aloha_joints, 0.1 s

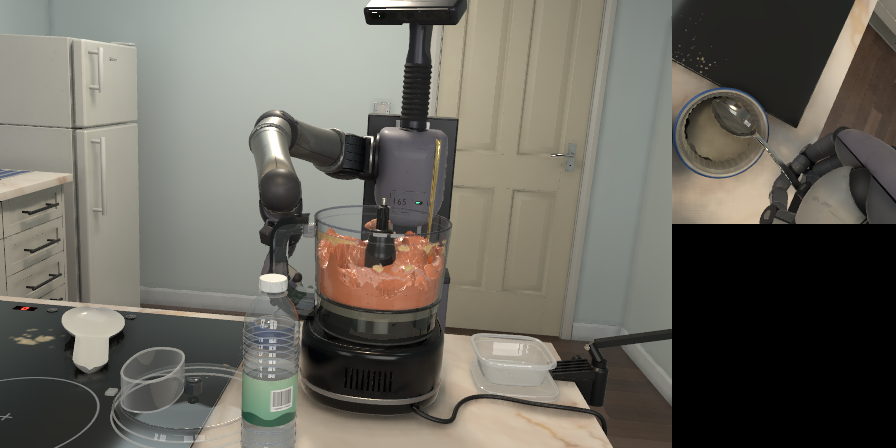R joints 110 30 48 59 128 81 -50, 587 -187 40, 12 60 -79, -41 -70 -59, 0, tips 14 33 90, 16 43 91, 6 37 57, -8 35 51. Torso joints 778. Camera 1597 -39 408, -97 -9 -21, -10 99 5
[1.914, 0.524, 0.830, 1.025, 2.240, 1.409, -0.877, 0.00, 0.014, 0.033, 0.090, 0.016, 0.043, 0.091, 0.006, 0.037, 0.057, -0.008, 0.035, 0.051, 0.778]

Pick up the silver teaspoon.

[1.914, 0.524, 0.830, 1.025, 2.240, 1.409, -0.877, 0.00, 0.014, 0.035, 0.089, 0.017, 0.041, 0.090, 0.006, 0.037, 0.056, -0.008, 0.034, 0.051, 0.778]
